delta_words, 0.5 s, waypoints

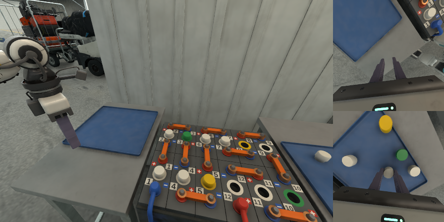R 669 426 219, 0 100 0, 57 0 -82, 37. L -296 310 306, 0 100 0, 73 0 -68, 30. Base. Camera 461, 0 54 84, 100 0 0

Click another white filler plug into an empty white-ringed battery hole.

R left 13 up 43 close 10 L tipaway 0 B500500500
